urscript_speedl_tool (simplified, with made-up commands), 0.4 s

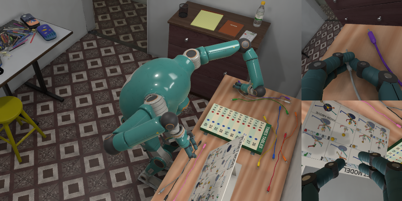R 194 1113 758, 50 86 -4, -1 5 100, 22, tips 0 -20 145, 12 19 147, -12 19 147. L 601 1403 1492, -31 54 78, 88 47 2, 0, tips 0 4 143, 12 -3 145, -12 -15 147. Base. Camera 2193, 0 72 69, 100 0 0

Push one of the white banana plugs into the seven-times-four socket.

right: speedl(in_tool([0.000, 0.000, 0.000, 0.00, 0.00, 0.00]), a=5)
right: rq_move(211)
right: set_thumb([0.000, 0.000, 0.000])
right: set_index([0.000, 0.000, 0.000])
right: set_middle([0.000, 0.000, 0.000])
left: speedl(in_tool([0.009, -0.006, -0.007, 0.00, 0.00, 0.00]), a=5)
left: rq_move(255)
left: set_thumb([0.000, 0.000, 0.000])
left: set_index([0.000, 0.000, 0.000])
left: set_middle([0.000, 0.000, 0.000])
set_base([0.000, 0.000, 0.000])
